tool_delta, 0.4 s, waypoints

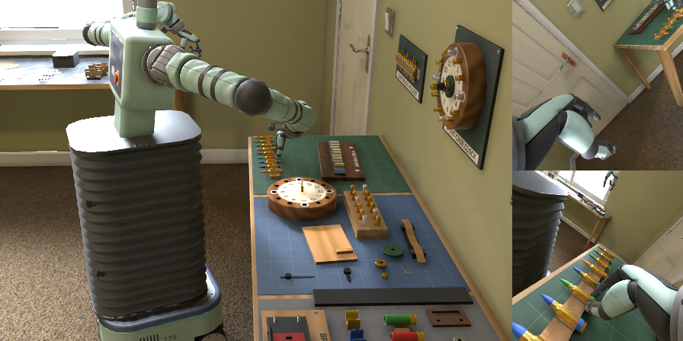R 64 729 1674, -26 97 -3, -9 0 100, 2, tips 13 28 105, 13 49 106, 5 37 62. L -262 550 2265, 0 100 1, -100 0 -3, 26, tips 13 -12 104, 13 -66 105, 5 -36 62. Base. Camera 753, 0 42 91, 100 1 0

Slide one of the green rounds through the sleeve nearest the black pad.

R502499491501500496498t501505499i501496499m500500496 L500500500501500500499t501500500i500500500m500500500 B500500500
